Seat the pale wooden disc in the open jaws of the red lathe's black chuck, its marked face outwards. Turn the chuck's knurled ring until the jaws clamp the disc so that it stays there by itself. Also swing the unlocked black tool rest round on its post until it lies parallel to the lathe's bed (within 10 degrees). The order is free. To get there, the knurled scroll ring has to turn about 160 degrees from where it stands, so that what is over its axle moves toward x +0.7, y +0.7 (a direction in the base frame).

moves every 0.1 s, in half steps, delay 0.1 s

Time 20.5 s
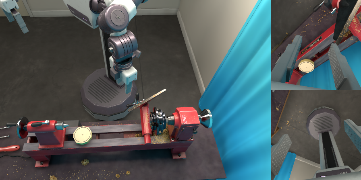C556 R375640429500600500425500566104e361571489 L498666355499600501558501419050e516580414

L534530449
hold
L502496502
hold
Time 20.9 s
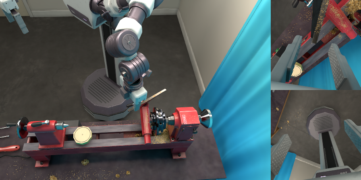C556 R375640429500600500425500566104e361571489 L503670348500600501556501417050e514583410

hold
hold
L498530500500500500484
L498558500
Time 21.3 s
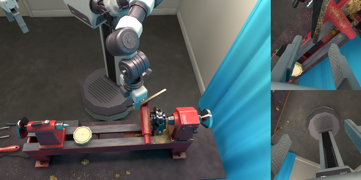C556 R375640429500600500425500566104e361571489 L503670348500600500556500417050e515584409

L500574502
L502568502
L500542504
L498514504
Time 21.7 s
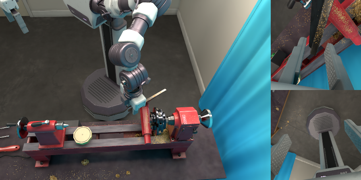C556 R375640429500600500425500566104e361571489 L503685348500600501556501417034e519591405

hold
L498496504498500500478
hold
hold
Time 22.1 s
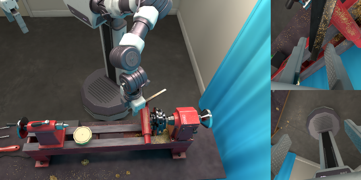C556 R375640429500600500425500566104e361571489 L503685348500600500556500417030e519592406

hold
hold
hold
L498496504500504500500
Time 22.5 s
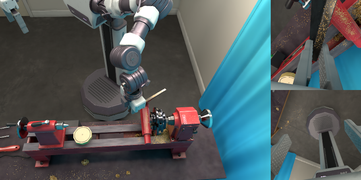C556 R375640429500600500425500566104e361571489 L503685348500600500556500417013e519592406

L495496510500514500500
L487498517500526500497
L484498523500534500508
L486498523500536500500
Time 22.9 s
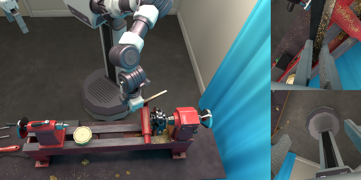C556 R375640429500600500425500566104e361571489 L501685350500600500542500409013e519590407

L488498523500536500500
L488498525500534500500
L490498527500534500500
L492498525498532500500
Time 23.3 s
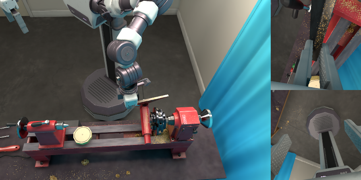C556 R375640429500600500425500566104e361571489 L498685355500600500518500402013e520588409

L495498516498522500500
hold
hold
hold
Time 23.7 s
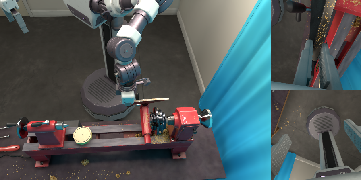C556 R375640429500600500425500566104e361571489 L497685357500600500509500400013e521588410

L502498502500500500513
hold
hold
hold
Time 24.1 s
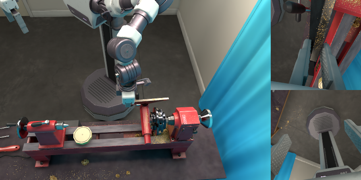C556 R375640429500600500425500566104e361571489 L498685357500600500509500400026e521588410

hold
hold
L500476502498500500504
L502440502
L510426501490500499540
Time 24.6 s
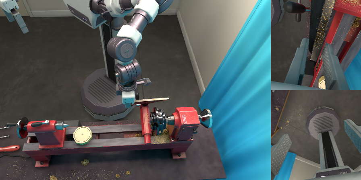C556 R375640429500600500425500566104e361571489 L498682356500600499509499400029e520585412

L524440496480500498540
L536464493472500496540
L543476488466500497538
L545480486464502497500
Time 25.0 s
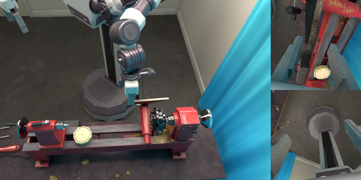C556 R375640429500600500425500566104e361571489 L503672355501599484509484402056e528582423

L545478486464502497500
L543476488464500497500
L541476488464500497500
L541476488463500495500
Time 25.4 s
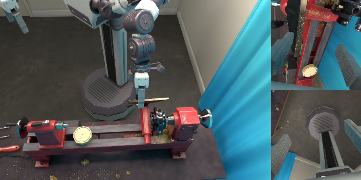C556 R375640429500600500425500566104e361571489 L512668351502591459507459409080e539586435

L543474488463500495500
L543476490464500497500
L545480490462502497500
L545488492464502497500
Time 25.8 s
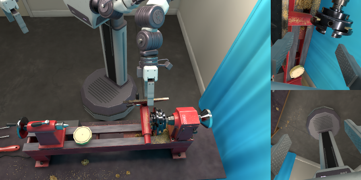C556 R375640429500600500425500566104e361571489 L521663348504577437506437423080e548592448

L546498496464500497500
L546506498464500497500
L546512498464500497500
L538512501472498498500
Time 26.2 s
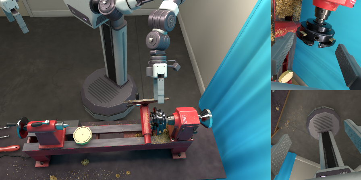C556 R375640429500600500425500566104e361571489 L532664347505556417504417445080e557606460

L520506502484498499500
L504500504
hold
hold
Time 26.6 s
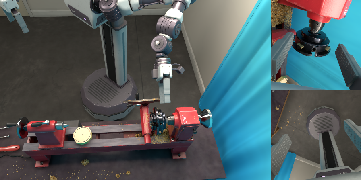C556 R375640429500600500425500566104e361571489 L535665347506549413504413451080e559611463

hold
hold
hold
L501496506
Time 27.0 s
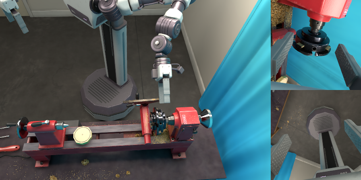C556 R375640429500600500425500566104e361571489 L535665347506550413504413450080e559611463

L501496506
hold
hold
L502516474
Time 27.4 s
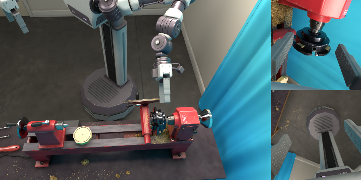C556 R375640429500600500425500566104e361571489 L535665347506550413504413450080e559611463

L503534444
L504542431
L503538438
L502528450
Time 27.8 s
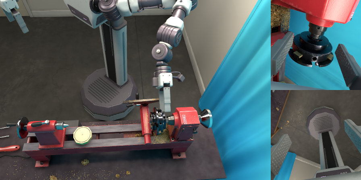C556 R375640429500600500425500566104e361571489 L536672336506550414504413450080e559617451

L501520464500500500478
L500508482
hold
hold
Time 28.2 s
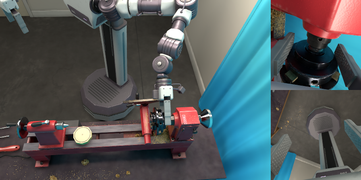C556 R375640429500600500425500566104e361571489 L536676329506550414504413450070e559619445

hold
hold
L500498502504500500500
L500502504524500500500
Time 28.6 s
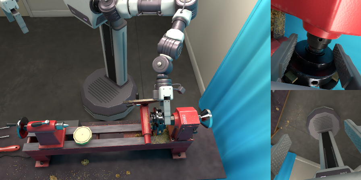C556 R375640429500600500425500566104e361571489 L536676329506550414504414450066e559619445

L501504506544500502500
L501506508556500503500
L501506508558500501500
L501504508552500502500
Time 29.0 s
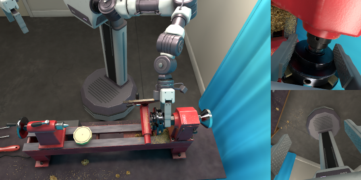C556 R375640429500600500425500566104e361571489 L536677330504576435505434425066e552613432

L503502508546500502500
L503502506540500503500
L503502506532500501500
L503502508526500502490
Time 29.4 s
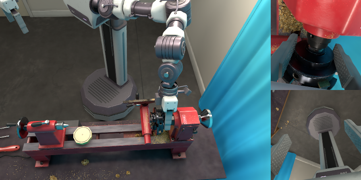C556 R375640429500600500425500566104e361571489 L535678331502593463506463407066e542611416

L503502508526500502500
L503502508526500500500
L503502506518500498500
hold
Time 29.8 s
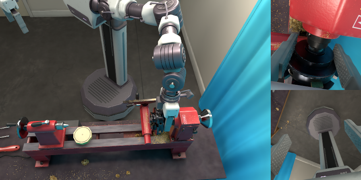C556 R375640429500600500425500566104e361571489 L535678332501598482507482402066e530605405

L502502504
L502502504500500500500
hold
hold
